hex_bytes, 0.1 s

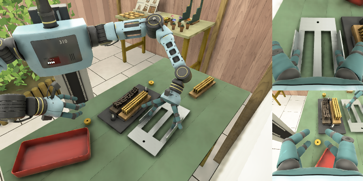R -256 448 445, 51 62 60, 76 0 -65, 38, tips 19 -27 131, 19 27 131, -19 27 131, -19 -27 131. L 91 539 445, -48 67 -57, -77 0 64, 112, tips 19 95 113, 19 -94 113, -19 -61 133, -19 61 133. Base. Camera 582, -2 64 77, 100 3 0

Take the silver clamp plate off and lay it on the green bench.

800800800800800800AA78008008008008008008008008008008008007FD7FF803800800800000800800800800800800800800800800800800800800800
